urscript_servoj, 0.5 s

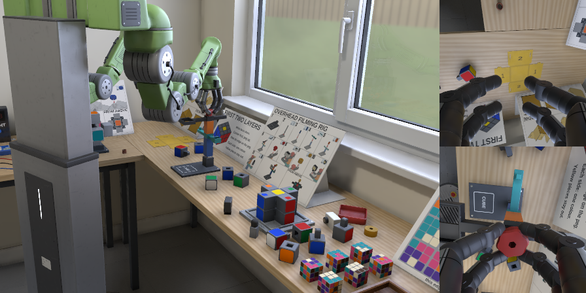R joints -18 32 59 25 113 156 149, 601 -23 253, 0 0 -100, 95 -30 -1, 15, tips 19 -16 145, 18 15 145, -18 13 145, -18 -13 145. L joints 15 -3 89 46 121 147 -12, 565 328 309, 33 9 -94, 42 88 23, 26, tips 19 21 146, 18 -21 146, -18 -21 147, -18 21 146. Torso joints 666. Base. Camera -825 -1107 680, 77 56 -31, 59 -81 3
servoj([-0.3223, 0.5502, 1.0268, 0.4446, 1.9779, 2.7231, 2.6003]) # right
rq_move(225) # right
set_thumb([0.019, -0.016, 0.145]) # right
set_index([0.018, 0.015, 0.145]) # right
set_middle([-0.018, 0.013, 0.145]) # right
set_ring([-0.018, -0.013, 0.145]) # right
servoj([0.2597, -0.0461, 1.5503, 0.8038, 2.1074, 2.5575, -0.2019]) # left
rq_move(202) # left
set_thumb([0.019, 0.021, 0.146]) # left
set_index([0.018, -0.021, 0.146]) # left
set_middle([-0.018, -0.021, 0.147]) # left
set_ring([-0.018, 0.021, 0.146]) # left
set_torso([0.666])
set_base([0.000, 0.000, 0.0000])

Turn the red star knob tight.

servoj([-0.3215, 0.5570, 0.9799, 0.5092, 1.9066, 2.8032, 2.8219]) # right
rq_move(254) # right
set_thumb([0.018, -0.006, 0.141]) # right
set_index([0.019, -0.003, 0.138]) # right
set_middle([-0.017, 0.001, 0.140]) # right
set_ring([-0.017, 0.001, 0.139]) # right
servoj([0.2598, -0.0474, 1.5509, 0.8049, 2.1077, 2.5574, -0.2021]) # left
set_index([0.018, -0.021, 0.147]) # left
set_base([0.000, 0.000, -0.0002])
